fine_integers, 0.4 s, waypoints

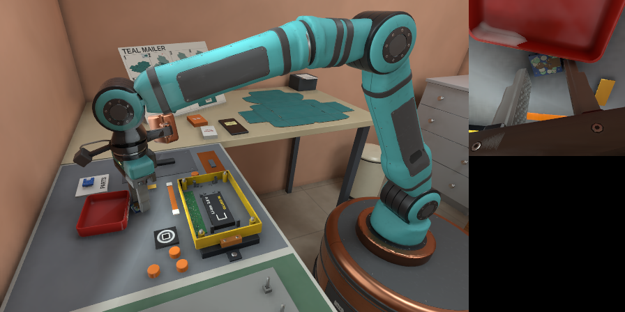R 757 511 19, 0 0 -100, 86 -51 0, 36. Base. Camera 415 875 395, 28 -83 -49, -94 -33 2
75697,51109,1867,-27282,-15518,15,3600,0,0,0

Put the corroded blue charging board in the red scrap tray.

75705,51134,1317,-27318,-15461,18,3600,-2,1,0
